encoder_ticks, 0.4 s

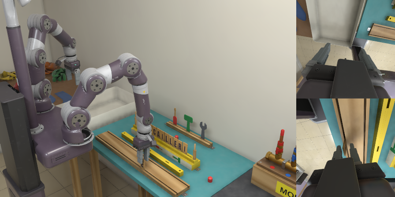R joints 15 33 29 110 -5 11 -99, 343 -267 914, -8 0 -100, 100 0 -8, 28. L joints 30 4 13 115 0 48 -30, 333 348 1150, 0 0 -100, 0 -100 0, 94. Torso joints 805. Base. Camera -475 -1314 1860, 58 70 -42, 77 -64 -2
2215,2429,2383,3305,1987,2177,917,28,2393,2092,2197,3354,2050,2597,1702,94,805,0,0,2048

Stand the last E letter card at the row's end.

2214,2427,2384,3306,1986,2177,919,0,2393,2092,2197,3354,2050,2597,1702,94,805,0,0,2048
